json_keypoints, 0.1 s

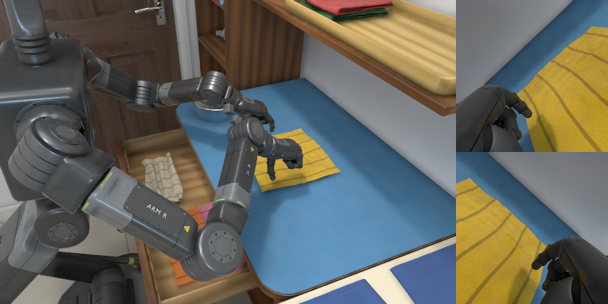R 564 -71 807, 17 2 -98, 97 14 18, 50, tips 15 2 124, 15 90 126, 6 44 75, -10 41 66, -21 39 60. L 562 129 806, 17 -2 -99, -98 12 -17, 49, tips 15 -2 124, 15 -90 125, 6 -43 74, -10 -40 66, -21 -39 60. Base. Camera 183 -765 1470, 23 76 -61, 95 -31 -3
{"right": {"points": [542.6, -73.7, 925.0, 529.6, -75.8, 800.7, 597.6, -66.2, 813.0], "thumb": [14.9, 2.2, 124.5], "index": [15.2, 89.9, 125.6], "middle": [6.4, 43.9, 74.6], "ring": [-9.6, 40.5, 65.8], "little": [-21.3, 38.9, 59.7]}, "left": {"points": [541.3, 131.9, 923.9, 527.7, 133.6, 799.7, 595.3, 125.0, 811.5], "thumb": [14.9, -2.5, 123.9], "index": [14.9, -89.9, 125.4], "middle": [6.4, -43.2, 74.2], "ring": [-9.6, -40.0, 65.9], "little": [-20.9, -39.3, 59.6]}, "base": [0.0, 0.0, 0.000]}

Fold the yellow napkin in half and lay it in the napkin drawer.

{"right": {"points": [565.0, -73.8, 932.5, 547.0, -76.2, 808.9, 615.1, -66.6, 818.3], "thumb": [15.0, 2.3, 124.6], "middle": [6.4, 43.9, 74.7], "ring": [-9.6, 40.6, 65.6], "little": [-21.1, 38.9, 59.7]}, "left": {"points": [564.0, 132.1, 931.4, 545.4, 134.4, 808.0, 613.1, 125.8, 816.8], "thumb": [15.1, -2.5, 123.9], "index": [15.4, -90.3, 125.1], "middle": [6.4, -43.2, 74.3], "ring": [-9.7, -39.9, 65.8], "little": [-20.7, -39.4, 59.8]}, "base": [0.1, 0.0, 0.000]}
